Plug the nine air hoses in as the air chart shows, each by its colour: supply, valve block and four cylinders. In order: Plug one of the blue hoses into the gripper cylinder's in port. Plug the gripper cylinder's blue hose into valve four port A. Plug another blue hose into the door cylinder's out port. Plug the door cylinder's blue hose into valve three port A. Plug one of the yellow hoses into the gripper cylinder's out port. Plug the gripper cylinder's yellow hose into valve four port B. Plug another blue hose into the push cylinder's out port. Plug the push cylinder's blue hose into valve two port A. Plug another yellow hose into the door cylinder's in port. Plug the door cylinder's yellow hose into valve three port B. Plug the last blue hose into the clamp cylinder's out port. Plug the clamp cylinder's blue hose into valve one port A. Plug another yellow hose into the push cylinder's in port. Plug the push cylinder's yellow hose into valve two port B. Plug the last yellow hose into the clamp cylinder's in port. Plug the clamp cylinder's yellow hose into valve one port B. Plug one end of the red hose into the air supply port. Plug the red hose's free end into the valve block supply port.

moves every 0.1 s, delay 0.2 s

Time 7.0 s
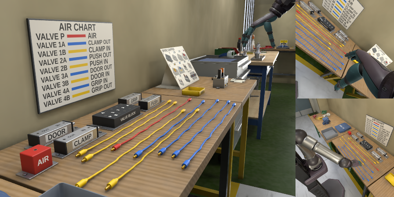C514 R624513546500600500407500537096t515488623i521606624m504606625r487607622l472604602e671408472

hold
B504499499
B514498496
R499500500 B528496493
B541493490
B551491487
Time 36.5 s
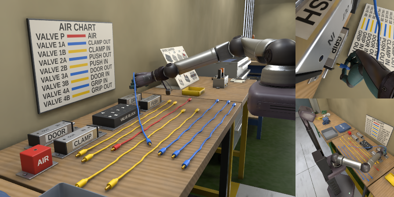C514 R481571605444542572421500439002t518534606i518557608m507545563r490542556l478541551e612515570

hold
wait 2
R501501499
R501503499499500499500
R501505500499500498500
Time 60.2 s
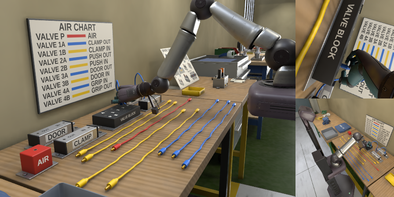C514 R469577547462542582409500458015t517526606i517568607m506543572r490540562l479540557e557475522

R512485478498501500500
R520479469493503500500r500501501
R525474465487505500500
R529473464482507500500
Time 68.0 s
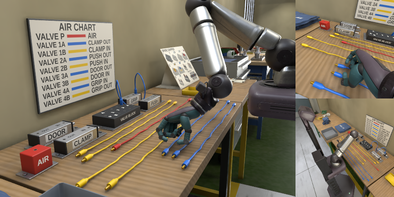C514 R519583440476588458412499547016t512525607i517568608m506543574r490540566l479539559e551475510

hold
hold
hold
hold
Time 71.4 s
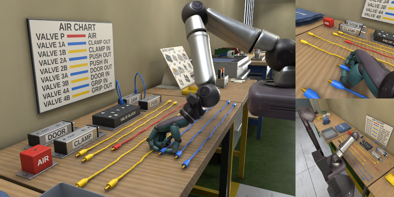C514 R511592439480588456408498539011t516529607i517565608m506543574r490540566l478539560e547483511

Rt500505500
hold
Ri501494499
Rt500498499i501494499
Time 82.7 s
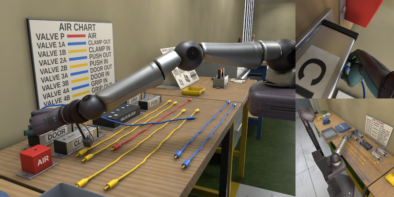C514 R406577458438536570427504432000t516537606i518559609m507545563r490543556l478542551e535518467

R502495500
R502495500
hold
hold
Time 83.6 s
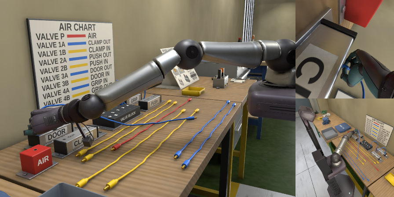C514 R406577458438536570427505432000t517537606i518559609m507545563r490543556l478542551e535517467

R503498501
hold
hold
hold
R502498501500500500500
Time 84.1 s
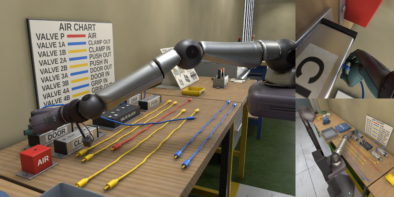C514 R406577458438535570427504432000t518537606i518559609m507545563r490543556l478542551e535517467

Rt503525481
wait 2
Rt502519487i505479487
Rt500506497i501493497
Rt500499500i500501500
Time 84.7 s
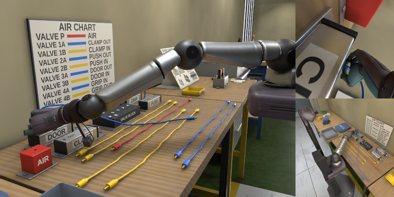C514 R406577458438535570427505432000t518537606i518559609m507545563r490543556l478542551e535517467

Rt500497500i499503500
Rt500495501i499505499m500500501
R503500501t499490500i499509499m500499505r500499502l500500503
Ri499507499m500500506r500498506l501498505
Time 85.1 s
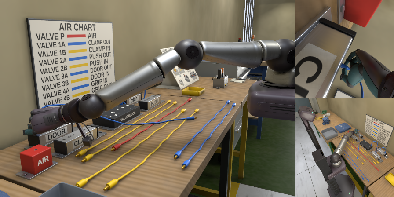C514 R406576458438535570427504432005t518534606i518562609m507545563r490543556l478542551e535517467

Rt500496500i500503500m500500506r500499504l501497504
Rm500500506r500497504l501498504
Rt500501500i500499500m500499505r500498503l500499504
R504498499r500499503l500500503
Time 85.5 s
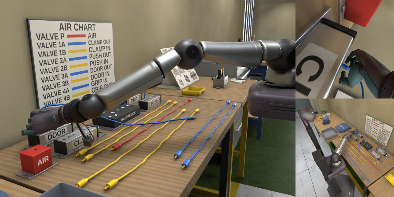C514 R406577459438535570427505432016t517525607i517569608m507544570r490541561l479539556e535517467

R510492491r500500502
R519485483499499499500r500500502
R531476475497497496500r500501502
R541471474496494491500
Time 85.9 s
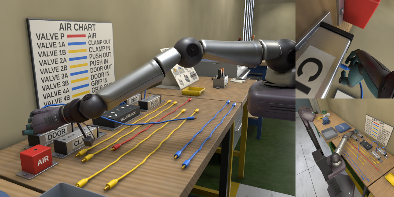C514 R408576457438536570427505432015t517526607i517568608m507543574r490539564l478539559e535515467

R551469478494491488500
R558472485493490485500
R562477495493489485500
R564482502492489484500
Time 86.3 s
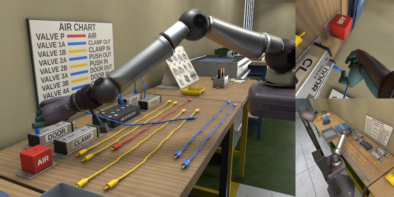C514 R422567447436545562433508426015t517526606i517568608m507543574r490540566l478539559e539494468

R566486507492489484500e531446529
R565488509492490484500e533451524
R559490509493490485500e534458509
R553492508494491487500e537462482
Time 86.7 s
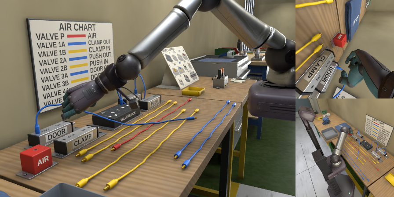C514 R447560447439564547448512416015t517526606i517568608m507543574r490540566l478539559e552466480

R551492508494491488500e539466466
R556490510493491487500e541468470
R559489517493490485500e538471486
R559492528493490484500e532476502
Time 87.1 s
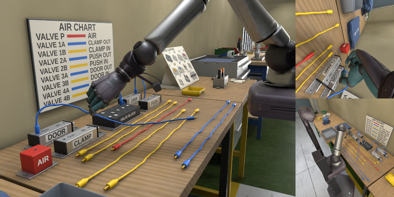C514 R465558449445576535460513409015t517526606i517568608m507543574r490540566l478539559e566453474

R553495538493489483500e524482512
R546497547492489484500e515489518
R540498553492489484500
R537498557493489484500
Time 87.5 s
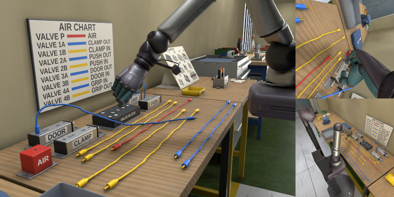C514 R482556458454586523473511405015t517526606i517568608m507543574r490540566l478539559e574447475

R535498558493489483500
R535498557493489483500
R535499558492489484500e487508523
R535500557492488484500
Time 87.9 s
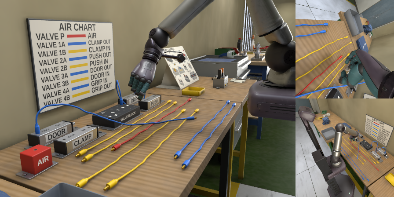C514 R496556476469595510487506401015t517526606i517568608m507543574r490540566l478539559e576445483

R535503555493488484500
R536508550496489483500
R536514544498489482500
R535520536502489481500e476521511
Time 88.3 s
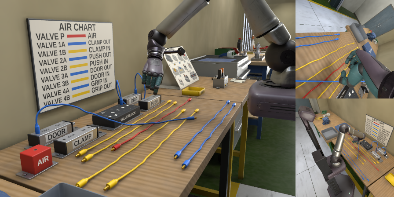C514 R509556495487599498502499400015t517526606i517568608m507543574r490540566l478539559e572448492

R534525530504490480500e474523505
R534528525505490480500
R534529522506490480500
R534529522506489480500
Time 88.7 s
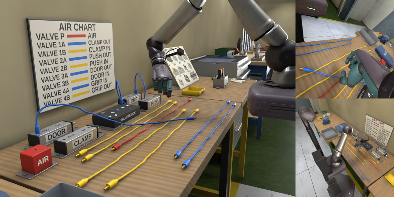C514 R522564508510599500514499401015t517526606i517568608m507543574r490540566l478539559e565455496

R532528521506490480500
R530526520505491482500
R526523517504492485500
R520517512503494489500
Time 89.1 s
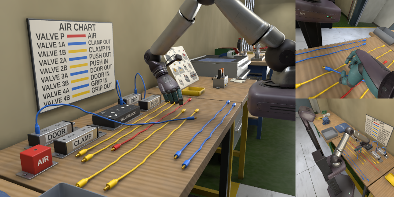C514 R534574516533594509526500403015t517526606i517568608m507543574r490540566l478539559e556464498

R514511508503496492500e488515497
R508505504e493509496
hold
hold
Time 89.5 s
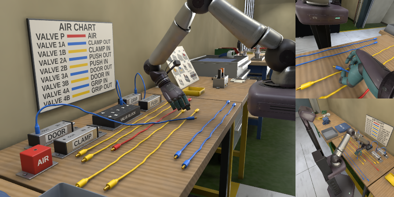C514 R541580520545588515533500405015t517526606i517568608m507543574r490540566l478539559e550471498

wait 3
R501500500
hold
R501501500
R501500500
hold
hold
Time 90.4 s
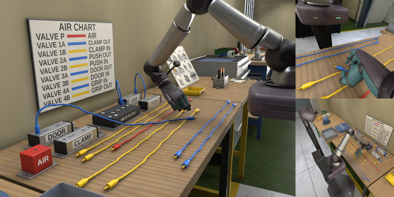C514 R541580520546588516533500406015t517526606i517568608m507543574r490540566l478539559e550472497

R504504499500499500500t500501499i500498499
R508508498t501507498i501493497m500500499r500500498l500500499
R511512497500498500500t500503499i500497499m500501500r500500499l501500500
R512514498t501508498i501493498m500500498r500500498l501500498
R512514498499498500500t500499501i500499501m500500501r500500501l500500501
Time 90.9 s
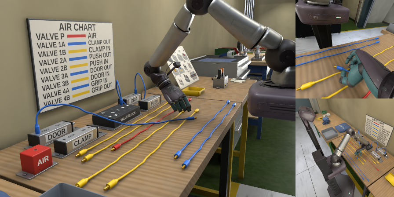C514 R542581520546588516534500406011t517528606i518565607m507543574r490540566l478539559e549472497

R510514498t501504499i501495499m500500498r500500499l500500499
R507513498t499496502i499504502m500500502r500500502l500500501
R504512498r500500501l500500501
R504509496t499496501
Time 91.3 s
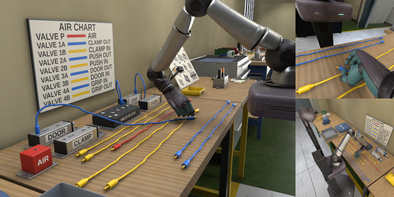C514 R546586519545588517536499407005t518532605i518561606m507543573r490540565l479539559e548474498

R505505493t500498500
R505502491
R504500491
R504501493e498501493
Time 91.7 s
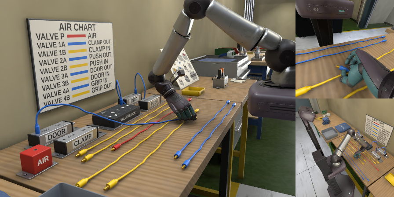C514 R547590517545588517536499407010t517529606i517565608m507543575r490540566l478539559e547476498

R503503496e497503494
R502504498e497504497
R502504499e498504500
Re499502501
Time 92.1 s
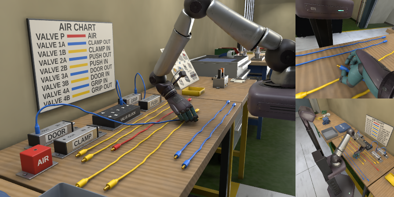C514 R548591514545588517536499407011t517529606i517565608m507543575r490540566l478539560e547476496

hold
hold
Rt500505500i500495500
hold
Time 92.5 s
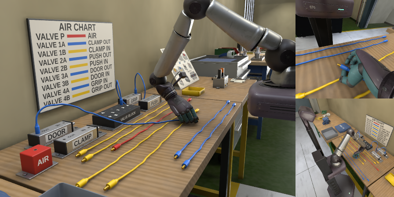C514 R548592514545588517536500407011t517529606i517565608m507543575r490540566l478539560e547476496

Ri501495500
R501501500t500503500i501495500
Rt500502500i501497500
Rt500505497i501494496m500500498r500500499l500500499
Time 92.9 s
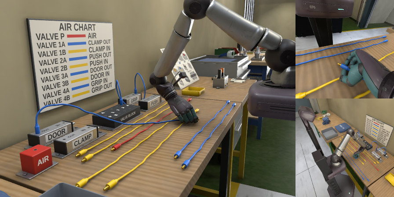C514 R548592514545588517536500407006t518531607i518560608m507543575r490540566l478539560e547476496

Rt501513493i502487492m500500497r500500497l501500497
Rt501518490i503483489m500500497
Ri503484491m500500497r500500497l501501497
Rm500500497r500500497
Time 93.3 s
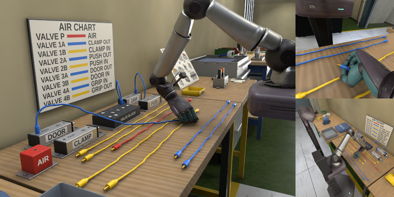C514 R548592514545588517536500407003t518533606i518557607m507543573r490540565l479539558e547476496

Rm500500497r500500497l500500498
Ri503483489m500500497r500500497l500500498
R501493500
R500482500t501517491m500500497r500501497l500501498
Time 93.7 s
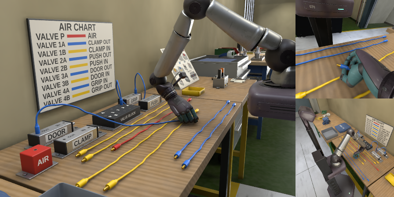C514 R548592514545588517536499407002t518534606i519558608m507543569r490540561l479540555e547476496

R495471501501501502500
R486466503503504505500m500500497l500501498
R477468505504507510500m500501498r499501499
R472475506506510514500
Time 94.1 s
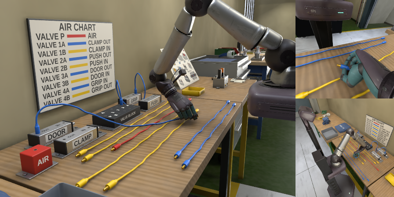C514 R547587514545588517535500406002t517534606i518558608m507543565r491541558l479541553e549472495

R471482506507511517500e517479496
R470486506507512518500m500501499r500501499e516481495
R470488505507512518500
R469488506507512518500
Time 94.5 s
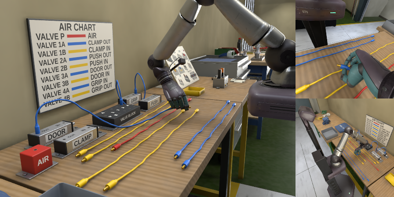C514 R536577516531593519523513403002t517534606i518557608m507544563r490542557l478541552e557462494

R470489506507512519500
R470489506507513519500
R470489505507513519500
R469489505507512519500
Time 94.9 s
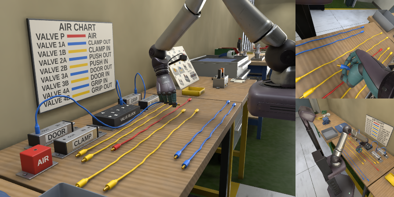C514 R526574518516596524506523403002t517534606i518557608m507545563r490542556l478541551e561458493

R469489504508512519500e512489493
R469489504508512519500
R469489504508512519500
R470490505507512518500
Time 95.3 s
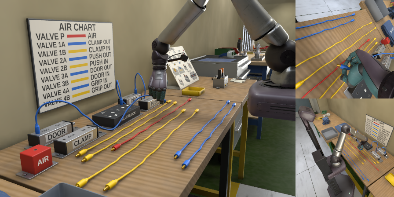C514 R512570520496595532483531407002t517534606i518557608m507545563r490542556l478541551e567452491

R469490505507512518500
R469490505507512519500
R468490504507512519500
R468489504507512519500
